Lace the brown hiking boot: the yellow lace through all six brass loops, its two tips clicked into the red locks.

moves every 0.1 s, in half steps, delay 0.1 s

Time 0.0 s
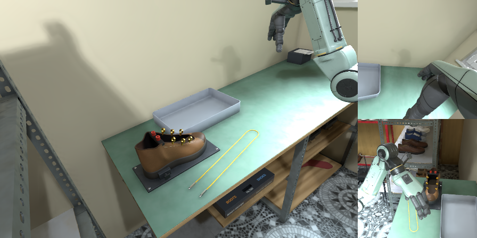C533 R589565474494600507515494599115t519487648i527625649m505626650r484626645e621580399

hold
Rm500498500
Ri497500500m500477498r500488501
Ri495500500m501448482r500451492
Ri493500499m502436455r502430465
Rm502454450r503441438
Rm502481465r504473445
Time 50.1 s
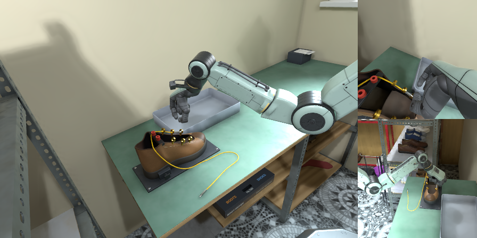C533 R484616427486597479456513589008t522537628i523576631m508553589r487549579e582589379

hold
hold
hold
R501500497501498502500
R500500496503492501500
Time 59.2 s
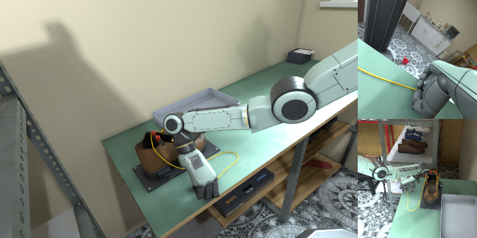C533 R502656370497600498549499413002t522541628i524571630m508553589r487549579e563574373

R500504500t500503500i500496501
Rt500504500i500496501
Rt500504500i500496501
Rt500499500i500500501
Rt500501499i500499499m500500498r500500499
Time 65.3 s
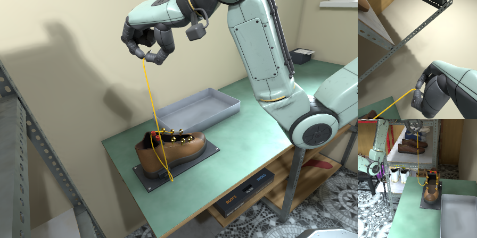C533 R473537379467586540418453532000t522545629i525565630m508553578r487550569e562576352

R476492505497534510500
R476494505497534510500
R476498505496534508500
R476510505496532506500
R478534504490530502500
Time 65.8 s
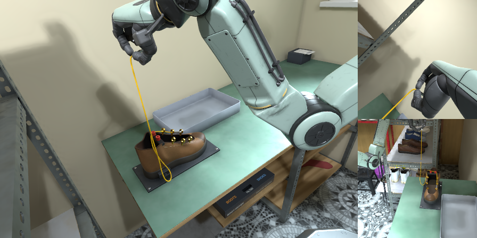C533 R467535380474585546437449559000t522545629i525565630m508553578r487550569e557570345

R481560505484528497500
R485580506480522492500
R493598505479512489500
R499604503478506487500
R501604502476504486500
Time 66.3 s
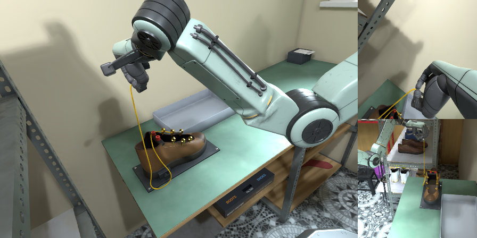C533 R463557381488593535448464578000t522545629i525565630m508553578r487550569e555568344

R499602503476502486500
R496602506478500487500
R492600518481500488500
R486594531485500488500
R478582544490500491500
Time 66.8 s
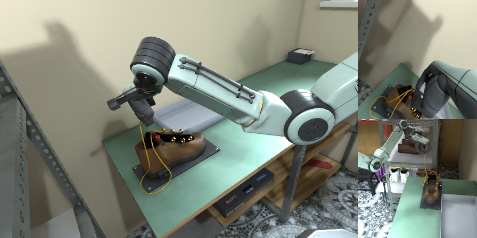C533 R462586383502599516447488584000t522545629i525565630m508553578r487550569e558572350

R472570557496500495500
R469560567501498497500
R466554570504500499500
R466542570502504499500
R469530571503508501500
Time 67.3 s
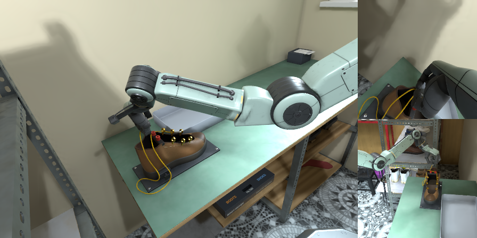C533 R455604400508599514447493584000t522545629i525565630m508553578r487550569e555567359

R478520572503510501500
R487516569501512502500
R495506544
hold
hold
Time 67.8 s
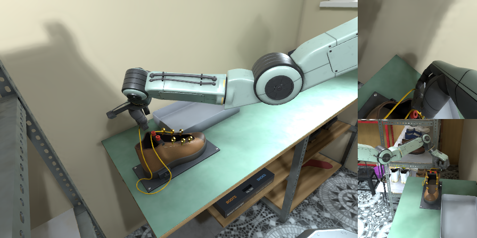C533 R451610415509599513454493589000t522545629i525565630m508553578r487550569e548555367

R497496499503500501500
hold
hold
hold
R502500499
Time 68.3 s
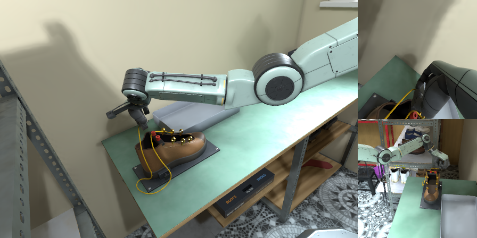C533 R451609415509599514454492588000t522545629i525565630m508553578r487550569e548555367

R508502504
R528514519
R550524531
R562524524
R563516509499500503500
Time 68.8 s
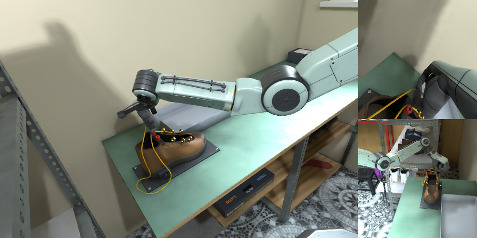C533 R458613419509599514454492588000t522545629i525565630m508553578r487550569e554564369

R554510480495500508500
R544506458492502512500
R535504451488502515500
R526502456487500517500
R514502469485502523500
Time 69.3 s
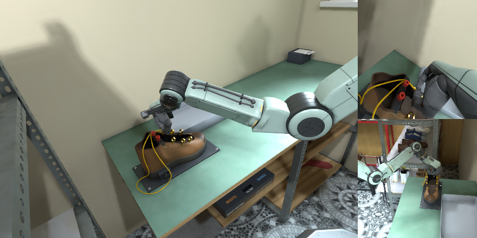C533 R471615411497600507455493589000t522545629i525565630m508553578r487550569e569583366

R505500479482504526500
R501500485480504527500
R501500485479502529500
R501500485479502531500
R501500485479504529500
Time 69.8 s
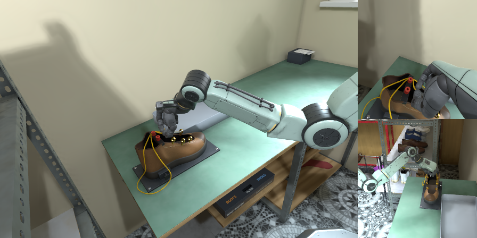C533 R471615405471595490459497591000t522545629i525565630m508553578r487550569e581592365

R501498485481504528500
R501500487484504525500
R502502489486502520500
R503502490490502514500
R505506492495500508500
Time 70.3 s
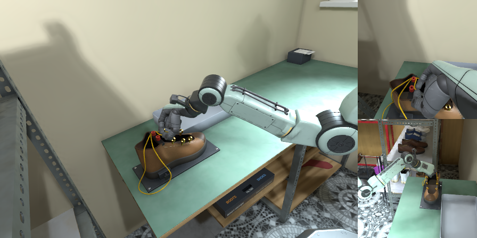C533 R470614401450584477462503592000t522545629i525565630m508553578r487550569e591598365

R505508492
R504506494
hold
hold
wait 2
R500500500503500497500
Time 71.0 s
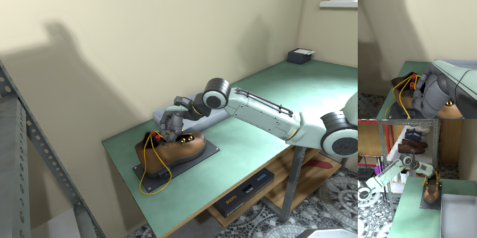C533 R471615399448582475462503592000t522545629i525565630m508553578r487550569e594599364

R500502500505498496500
R500504500506496493500
R503506501508494493500
R508506504506496493500
R513508506504500494500
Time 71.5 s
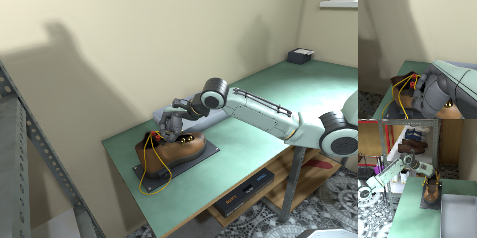C533 R472616399453585478459500591000t522545629i525565630m508553578r487550569e593599364

R513506506502500495500
R508506504
R503504503
hold
hold
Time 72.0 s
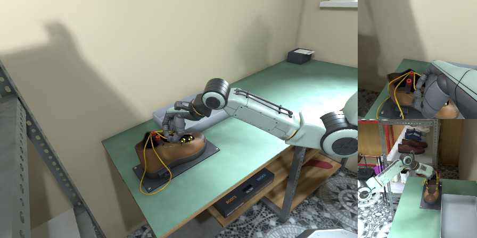C533 R474618401456587480459500591000t522545629i525565630m508553578r487550569e594599364

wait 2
R500500500502502499500
R503500501501506497500
R504504500501512497500
R505506502501516497500
R508508504501518497500
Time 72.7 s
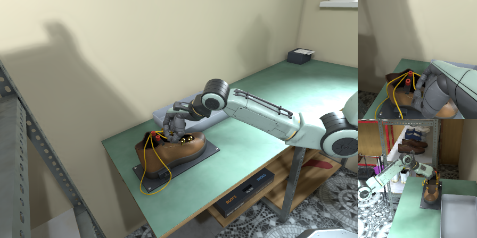C533 R475618401456588482463500593000t522545629i525565630m508553578r487550569e593599363

R507506502501518497500
R505504502501514497500
R503502501501508497500
hold
hold
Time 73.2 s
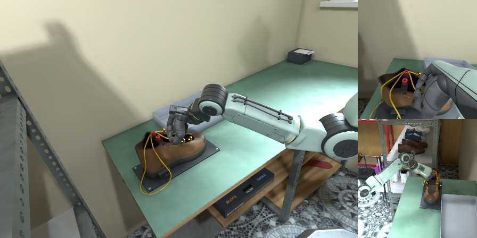C533 R476620402456589489476500597000t522545629i525565630m508553578r487550569e592599362

hold
R500502500t500501500i500498499
Rt500499500i500499500
Ri500501500
R500498500t500499500
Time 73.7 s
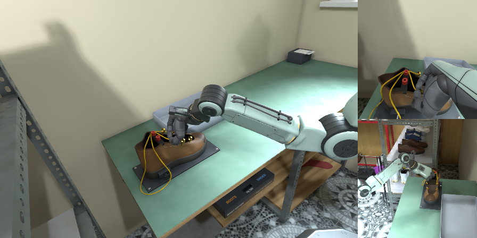C533 R476620402456589489476500597000t522544629i525565631m508553578r487550569e592599362

Rt500499500i500502500
Rt500498500i500502500
Rt500495500i499506500m500499503r500499503
Rt500492500i499509500m500499507r500499506
Ri499509500m500500507r500499507
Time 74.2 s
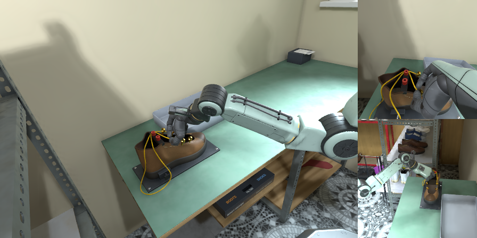C533 R476620402456589489476500597002t522540629i525570630m508553580r487550571e592599362

Rm499500507r500499506
R504504500499498498500t500499500i499502500m499500505r500499504
R508508504499496496500
R512514504499492496500r500500502
R517518505500488494500
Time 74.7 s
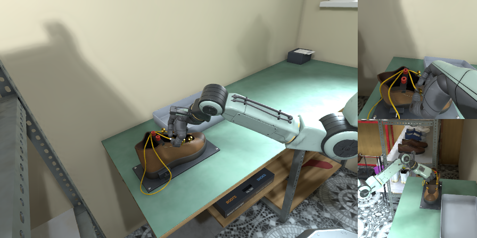C533 R477621402458590488474501597010t522535629i523577630m508552589r487548579e592599362

R515516505500490494500m500500501
R510510503499494496500
R504506500499496498500
hold
hold
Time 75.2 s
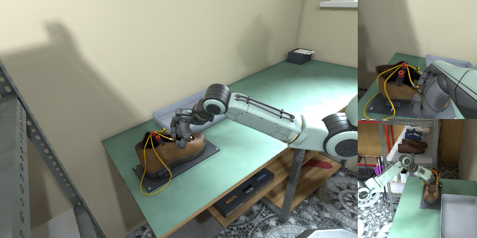C533 R480625403462591485467502594010t522535629i523577631m508552589r487548580e595600363

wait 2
R500498500t500503500i500497500
Rt500505500i501495500
hold
R499500498i501495500
Ri500495500
Rt500501500i500495500
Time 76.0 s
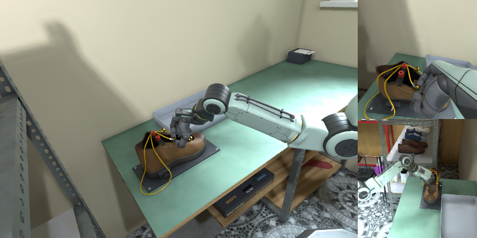C533 R480624403462591485467502594003t522540629i524572631m508552589r487548580e595600363

Rt500503500i500495500
Rt500504500i501495500
Rt500504500i501495500
Rt500501499i500498499
Rt501504497i501496497m500500497r500500497
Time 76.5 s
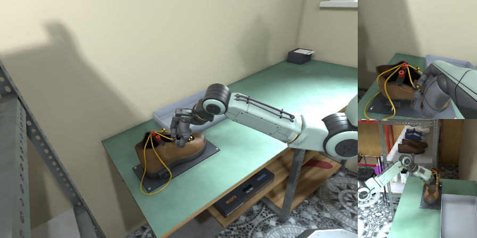C533 R480624403462591485467502594000t522542630i525566632m508552589r487548580e595600363

R500502500t501506495i501494495m500500496r500500496
R503502501499498503500
R503502503498496505500t501506498i501494498m500500496r500500496
R507504508496492508500t501503500i501497500m500500496
R510506511495488510500i500498500m500500496r500500497
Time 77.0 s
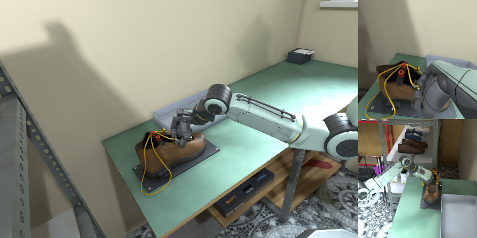C533 R480625403461590483466503594000t522543627i525565630m508552585r487549575e596600363

R510506511493486511500m500500496r500501497
R510506509495488508500r500501497
R509506507499494503500m500501498r500501498
R508508505502498495500
R505508502504498492500
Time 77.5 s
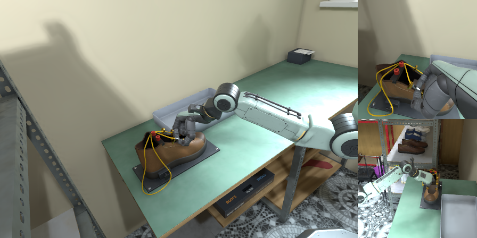C533 R483626405457587476456503590000t522543629i525565631m508552579r487550571e602602365

R503506501504498494500
R503504501503500497500
hold
hold
hold
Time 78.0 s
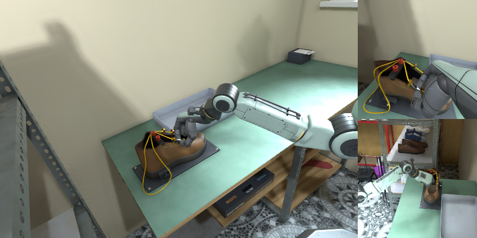C533 R484628406461589478456503590000t522543629i525565631m508553579r487550570e601602365

R498500501t500502499i500499499
Rt500499500i500499500
R500500500i500501500
Rt500499500
Rt500499500i500501500
R500498500i500502500
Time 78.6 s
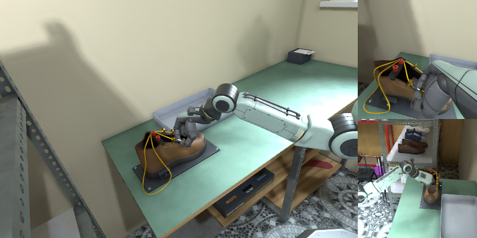C533 R484628406461589478456503590000t522541629i525566631m508553579r487550570e601602365

Rt500495500i499505500
Rt500495500i499508500m500498504r500499504
R497498497t500497500m500500507r500499506
R492494495501500497500t500501500m500500507r500499507
R486490490502500495500t500501500m500501506r500500505
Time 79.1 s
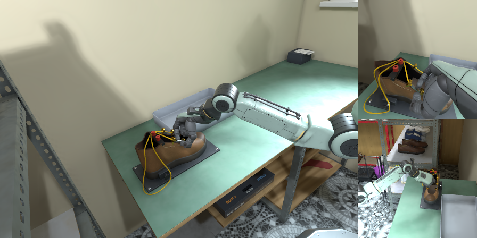C533 R484628405461589478456503590007t522537629i524574631m508552583r487549574e601602365

R483488489m500500503r500500503
R486492490501500497500m500500502
R489494493501500497500m500500502r500500501
hold
Rm500500501
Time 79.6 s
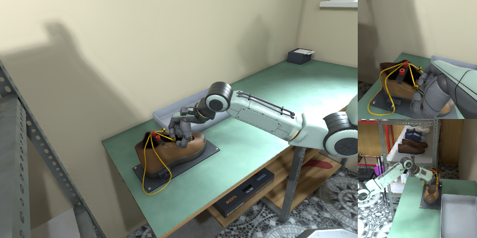C533 R480625403464591479456503590007t522538629i524575631m508552589r487549579e596600365

hold
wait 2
Rt500503500i500496500
Rt500505500i500494500
R501500502502500499500
Rt500503500i501494500
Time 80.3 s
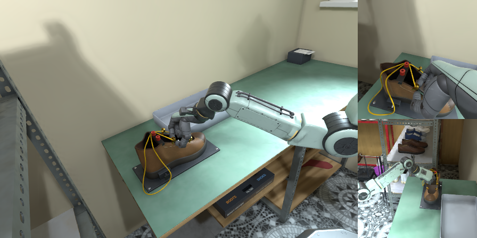C533 R480625403464591479456503590003t522540629i524572631m508552590r487549580e596600365

R500502500t500502500i501494500
Rt500503500i501494500
Rt500499500i500499499
Rt501502498i501497497m500500499r500500499
Rt501505496i501495496m500499496r500500496
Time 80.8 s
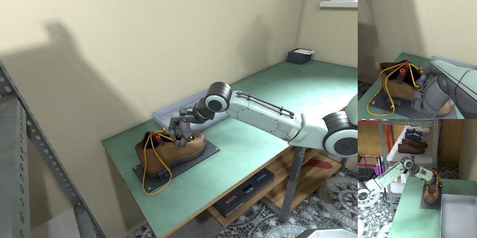C533 R480626403464591480456502590000t522543629i525566632m508552590r487549580e596600365

Rt501507496i501494496
R502498499501498497500t501507497i501493497m500500496r500500496
R504496500502498495500m500500496r500500497
R506498504506498493500m500500496r500500497
R508504505507498491500m500500496r500501497
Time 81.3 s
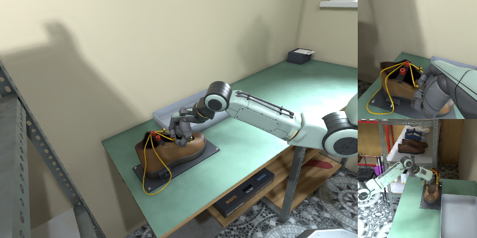C533 R481625403466592480455502589000t522544628i525564630m508552584r487549574e596600365

R511510507505498490500
R512510509504500492500t501507497i501493496m500500496r500501497
R511510507503500497500
R508508505m500501497r500501497
R506504504
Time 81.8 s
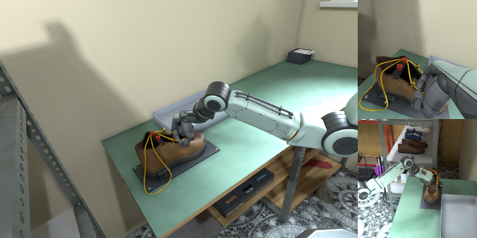C533 R484628405472595484454501589000t522544628i525564630m508552578r487550570e596600365

hold
Rm500501499r500501499
hold
Rm500501499
Rt501505498i501496497m500500501r500500501
R500502500t500499499i499504499m500499506r500498506
Rt500493500i499511500m500499511r500497509
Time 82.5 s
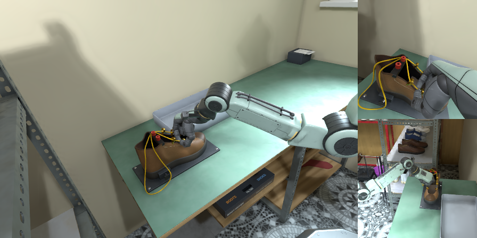C533 R484628406472595485454501589000t522544628i525564630m508554576r487552568e596600365

R500500500t500492501i498512501m500499507r500500508
R500498500t500492502i499509501r500499507
Rt500497501m500500503
Ri500501500m500500504
Rm500500504
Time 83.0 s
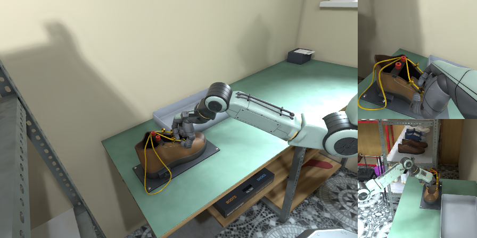C533 R484628406472595485454501589011t522535629i523578631m508552586r487549579e596600365

hold
hold
R503502501
R508504504497500503500
R514508508495500508500
R517514511493502511500
